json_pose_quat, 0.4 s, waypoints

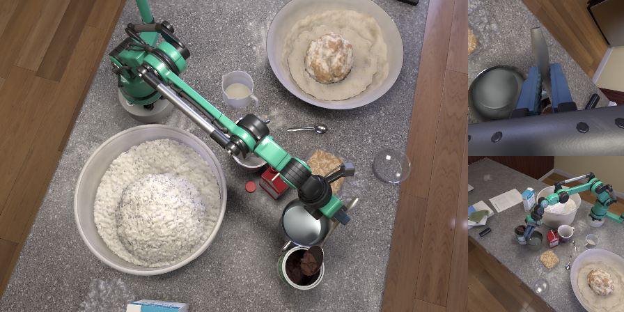R 508 -218 213, 63 -11 -77, 62 -53 58, 10. Camera 341 -372 959, -8 28 -96, 96 27 0
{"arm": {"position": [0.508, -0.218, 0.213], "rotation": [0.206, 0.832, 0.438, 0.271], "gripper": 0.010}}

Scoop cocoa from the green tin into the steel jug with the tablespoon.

{"arm": {"position": [0.489, -0.177, 0.217], "rotation": [0.186, 0.799, 0.495, 0.285], "gripper": 0.000}}
